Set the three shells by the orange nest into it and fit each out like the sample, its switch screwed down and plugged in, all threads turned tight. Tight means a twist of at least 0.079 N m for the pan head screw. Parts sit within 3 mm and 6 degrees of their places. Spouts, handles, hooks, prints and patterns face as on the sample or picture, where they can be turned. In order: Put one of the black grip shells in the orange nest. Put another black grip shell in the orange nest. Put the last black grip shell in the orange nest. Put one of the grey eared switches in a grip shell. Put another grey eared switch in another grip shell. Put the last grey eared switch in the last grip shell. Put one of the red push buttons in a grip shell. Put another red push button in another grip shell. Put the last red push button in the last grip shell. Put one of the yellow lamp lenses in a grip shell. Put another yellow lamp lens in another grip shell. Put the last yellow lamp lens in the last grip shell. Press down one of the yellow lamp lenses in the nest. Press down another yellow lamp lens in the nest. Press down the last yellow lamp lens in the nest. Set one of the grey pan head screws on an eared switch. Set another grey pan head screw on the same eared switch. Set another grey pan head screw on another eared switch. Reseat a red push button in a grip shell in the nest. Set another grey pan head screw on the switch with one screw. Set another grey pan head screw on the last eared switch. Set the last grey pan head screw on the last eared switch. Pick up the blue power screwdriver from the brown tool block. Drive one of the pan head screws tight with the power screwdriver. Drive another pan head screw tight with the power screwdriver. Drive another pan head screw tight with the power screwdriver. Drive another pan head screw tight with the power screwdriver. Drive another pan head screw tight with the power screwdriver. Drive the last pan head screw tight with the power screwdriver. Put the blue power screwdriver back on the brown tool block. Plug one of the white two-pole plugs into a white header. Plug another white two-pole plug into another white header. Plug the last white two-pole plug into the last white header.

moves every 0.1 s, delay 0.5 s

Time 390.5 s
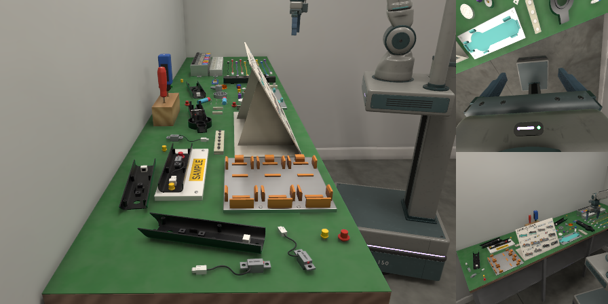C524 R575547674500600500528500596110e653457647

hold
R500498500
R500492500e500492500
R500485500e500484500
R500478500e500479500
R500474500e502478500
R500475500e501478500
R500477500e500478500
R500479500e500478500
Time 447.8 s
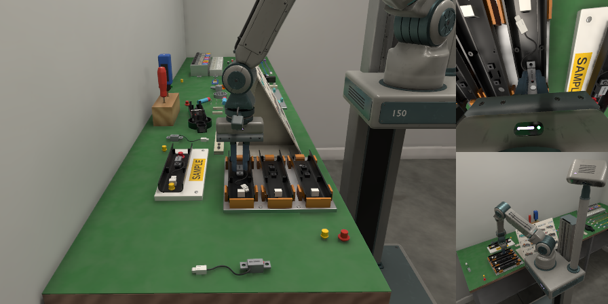C524 R506604457500600500400500501015e552470452

hold
hold
hold
hold
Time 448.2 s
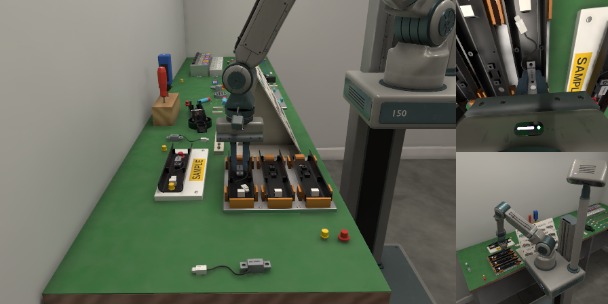C524 R506604457500600500400500501015e552470452

R501500500500500500510
R501500500500500500506
hold
hold
R500499500
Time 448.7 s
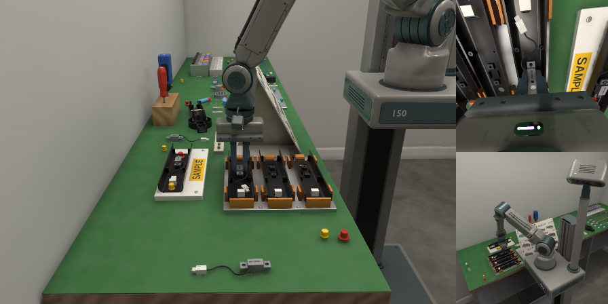C524 R506604457500600500400500501015e552470452

R500493500
R499486501500501500500
R494482505500504500500
R487483509500509500503
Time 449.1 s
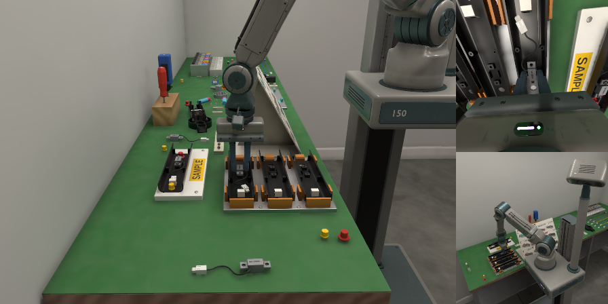C524 R506604457500600500400500501021e552470452

R480490514500514500500
R475496519500518500500
R473500522500519500500
R473500524500520500500e487515503
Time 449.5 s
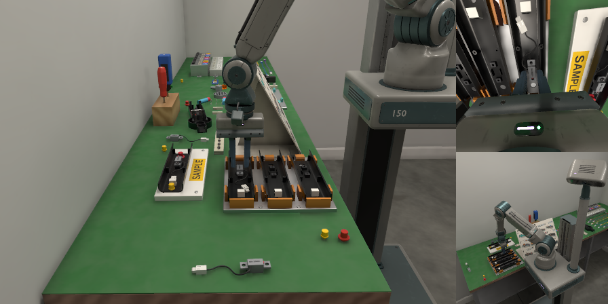C524 R506600457500600500400500502021e553468452

R475500525500520500500
R476500525500520500500
R477500527500520500500
R478500528500520500500
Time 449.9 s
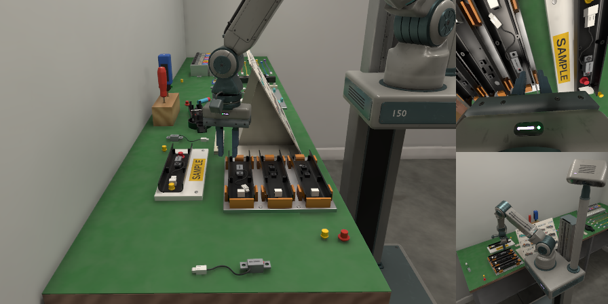C524 R497596464500600500403500523024e552469454

R479500529500520500500
R481500530500519500500
R481500531500519501500
R481500530500520501500
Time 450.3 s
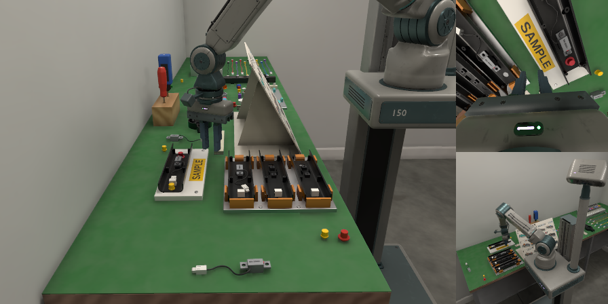C524 R487596475501600500414500550024e546475456

R481500530500520500500
R481500530500520500500
R481500530500520500500
R481500530500519500500e490519515
